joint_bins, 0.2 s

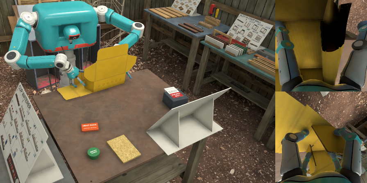R joints 51 38 -47 98 81 -70 -36, 461 -72 805, 0 58 -81, -1 81 58, 83, tips 0 -49 123, 50 0 122, 0 48 123, -51 0 123. L joints 69 50 -74 99 77 -79 21, 468 201 774, 2 -1 -100, -74 68 -2, 126, tips 0 96 107, 97 0 108, 0 -99 106, -96 0 108. Torso joints 373. Base. Camera 1822 -606 1706, -67 50 -55, 54 84 9

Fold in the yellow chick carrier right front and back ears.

128 129 128 128 128 127 125 169 128 128 128 127 128 128 128 128 128 128 128 128 128 128 128 128 128 128 128 255 128 128 128 128 128 128 128 128 128 128 128 128 128 128 128 128
